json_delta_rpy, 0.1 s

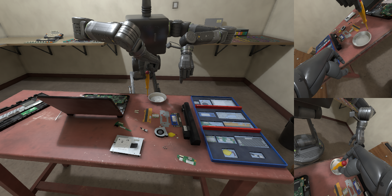R 509 -72 148, -12 -1 -99, -50 86 5, 8, tips 15 30 125, 15 61 126, 7 45 63, -10 43 56, -22 41 51. L 449 132 78, 0 0 -100, -94 34 0, 9, tips 15 -30 125, 15 -64 126, 6 -43 75, -10 -40 66, -21 -39 60. Base. Camera 1098 -164 399, -83 12 -54, 16 99 -2

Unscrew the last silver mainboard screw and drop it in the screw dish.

{"right": {"position": {"x": -0.2, "y": -1.0, "z": 2.5}, "grip": 0.00}}
